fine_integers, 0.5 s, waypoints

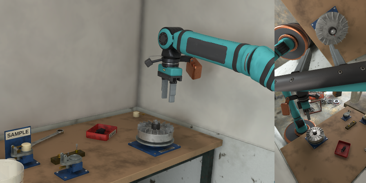R 505 -248 222, 0 0 -100, 72 -69 0, 50. Camera 90 1046 559, 38 -90 -23, -92 -40 5
50503,-24759,22213,28860,12317,-28,4966

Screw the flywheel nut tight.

done
